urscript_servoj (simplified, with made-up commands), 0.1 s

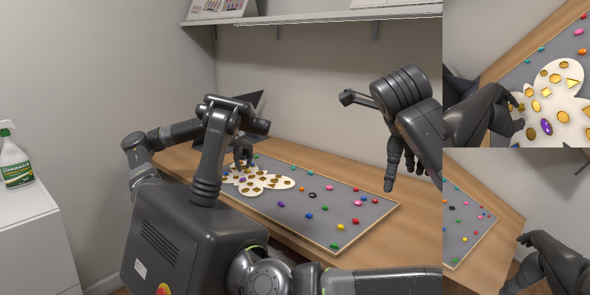R joints 151 60 -68 110 -80 112 -128, 435 -275 245, 0 0 -100, 100 0 0, 96, tips 15 -12 123, 21 106 124, 4 106 125, -13 107 122, -28 104 102. L joints 132 73 -87 120 78 -82 49, 532 310 50, 0 0 -100, -100 -3 0, 12, tips 14 -27 125, 15 -66 125, 7 -42 69, -10 -41 61, -21 -40 54. Torso joints 70. Base. Camera -215 -515 561, 58 73 -36, 77 -63 -6
right: servoj([2.6311, 1.0489, -1.1920, 1.9176, -1.4033, 1.9514, -2.2379])
right: rq_move(0)
right: set_thumb([0.015, -0.012, 0.123])
right: set_index([0.021, 0.106, 0.124])
right: set_middle([0.004, 0.106, 0.125])
right: set_ring([-0.013, 0.107, 0.122])
right: set_little([-0.028, 0.104, 0.102])
left: servoj([2.3003, 1.2677, -1.5249, 2.0863, 1.3690, -1.4243, 0.8588])
left: rq_move(222)
left: set_thumb([0.014, -0.027, 0.125])
left: set_index([0.015, -0.066, 0.125])
left: set_middle([0.007, -0.042, 0.069])
left: set_ring([-0.010, -0.041, 0.061])
left: set_little([-0.021, -0.040, 0.054])
set_torso([0.070])
set_base([0.000, 0.000, 0.0000])

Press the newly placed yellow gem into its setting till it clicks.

left: servoj([2.2903, 1.2788, -1.5268, 2.1060, 1.3617, -1.4190, 0.8676])
left: rq_move(219)
left: set_thumb([0.015, -0.026, 0.125])
left: set_index([0.015, -0.067, 0.125])
left: set_middle([0.007, -0.042, 0.071])
left: set_ring([-0.010, -0.041, 0.063])
left: set_little([-0.021, -0.039, 0.059])
